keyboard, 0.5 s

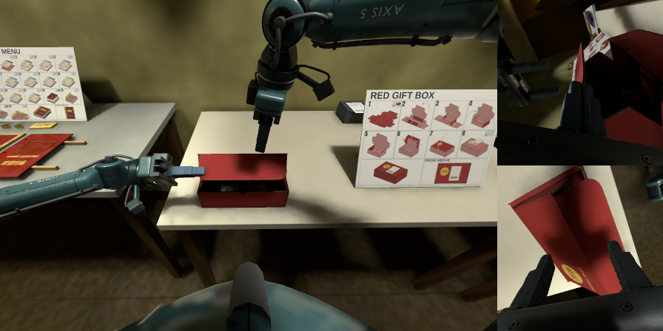R 33 226 349, -11 99 10, -21 7 -98, 63. L -116 307 319, 100 0 3, -1 86 51, 2. Base. Head 0 42. Camera 458, 0 67 74, 100 0 0

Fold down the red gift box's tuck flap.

R> a66 f8 w3 k4 q9 l5 z12 L> f15 w10 i21 j1 x1
